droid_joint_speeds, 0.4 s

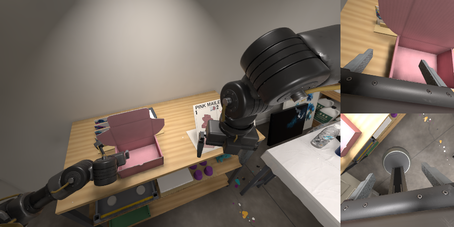R joints 118 16 -96 130 -73 22 -153, 373 -97 382, 0 0 -100, 0 -100 0, 110. L joints 8 43 -35 133 -26 -98 -81, 440 328 153, 62 35 -71, 49 -87 0, 110. Torso joints 892. Base. Camera 132 13 753, 73 11 -68, 16 -99 0

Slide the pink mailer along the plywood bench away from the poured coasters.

[0.00, 0.01, 0.00, 0.01, 0.00, 0.00, 0.01, 0.00, 0.78, 0.23, -1.02, -0.53, -0.73, 0.38, 1.42, 0.51, 0.000, 0.000, 0.000, 0.000]
